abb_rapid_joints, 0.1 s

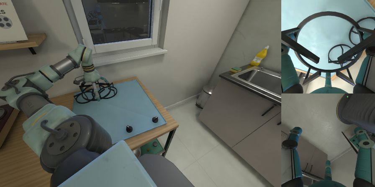R joints 123 65 -88 121 -115 140 97, 345 -318 303, 0 0 -100, 0 100 0, 142, tips 0 -82 147, 71 41 147, -71 41 147. L joints 103 113 -88 102 -140 131 77, 189 647 141, 0 0 -100, -71 70 0, 142, tips 0 95 137, 81 -47 138, -82 -46 138. Torso joints 374. Base. Head 50 40. Camera 79 67 558, 48 59 -65, 77 -64 0
T_ROB_R: MoveAbsJ [122.6,64.7,-88.2,120.8,-114.7,139.8,97.5], vmax, fine, tool0;
T_ROB_R: g_MoveTo 142.1;
T_ROB_R: Set_thumb [0.0,-81.8,146.7];
T_ROB_R: Set_index [70.8,40.8,146.7];
T_ROB_R: Set_middle [-70.7,40.8,146.7];
T_ROB_L: MoveAbsJ [102.7,113.1,-88.5,102.2,-139.7,130.9,76.7], vmax, fine, tool0;
T_ROB_L: g_MoveTo 142.1;
T_ROB_L: Set_thumb [0.0,95.3,137.3];
T_ROB_L: Set_index [81.3,-46.5,138.3];
T_ROB_L: Set_middle [-81.6,-46.3,138.2];
Set_torso [373.6];
Set_base [0.0,0.0,0.0];
Set_head [50.5,40.1];

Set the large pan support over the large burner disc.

T_ROB_R: MoveAbsJ [122.5,64.7,-88.3,120.7,-114.8,139.7,97.4], vmax, fine, tool0;
T_ROB_R: Set_index [70.7,40.8,146.8];
T_ROB_L: MoveAbsJ [102.6,113.0,-88.3,102.3,-139.7,131.1,76.7], vmax, fine, tool0;
T_ROB_L: Set_thumb [0.0,75.3,145.3];
T_ROB_L: Set_index [51.5,-30.5,148.2];
T_ROB_L: Set_middle [-52.9,-30.3,147.8];
Set_base [-56.9,11.4,1.8];
